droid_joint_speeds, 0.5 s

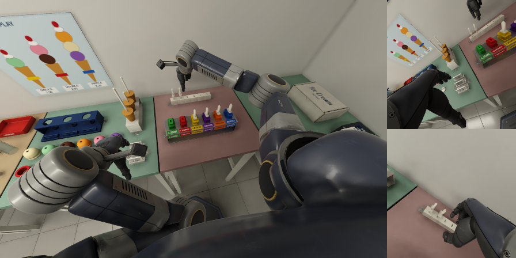R joints 29 83 -77 68 52 -73 47, 669 -180 988, -1 1 -100, 99 -14 -2, 25, tips 15 19 124, 15 75 126, 6 43 74, -10 40 66, -22 39 59. L joints -78 49 49 142 -60 -115 -28, 327 117 1025, 0 0 -100, -100 0 0, 96, tips 15 12 123, 21 -106 124, 4 -106 125, -13 -107 122, -28 -104 102. Torso joints 571. Base. Camera 101 -27 1421, 54 -21 -82, -36 -93 0

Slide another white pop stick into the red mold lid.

[-0.31, -0.03, 0.02, -0.66, 0.02, 0.28, -0.27, 0.75, 0.000, 0.000, 0.000, 0.000, 0.000, 0.000, 0.000, 0.000, 0.000, 0.000, 0.000, 0.000, 0.000, 0.000, 0.000, 0.00, 0.00, -0.01, 0.00, -0.01, 0.00, 0.00, 0.00, 0.000, 0.000, 0.000, 0.000, 0.000, 0.000, 0.000, 0.000, 0.000, 0.000, 0.000, 0.000, 0.000, 0.000, 0.000, 0.000, 0.000, 0.000, 0.000]
